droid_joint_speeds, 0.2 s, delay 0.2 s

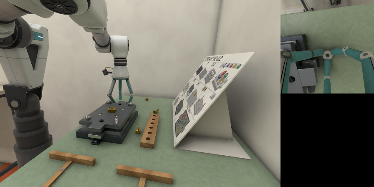R joints 105 33 -106 128 89 -77 56, 464 -37 831, 0 0 -100, 78 62 0, 17, tips 0 -15 198, 13 8 198, -13 7 198. Torso joints 270. Base. Camera 518 -678 1066, 6 97 -24, 100 -6 2

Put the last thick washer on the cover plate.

[0.34, 0.32, 0.25, 0.07, 0.50, -0.25, -0.27, 0.99, 0.000, 0.000, 0.000, 0.000, 0.000, 0.000, 0.000, 0.000, 0.000, 0.003, 0.000, 0.000, 0.00]
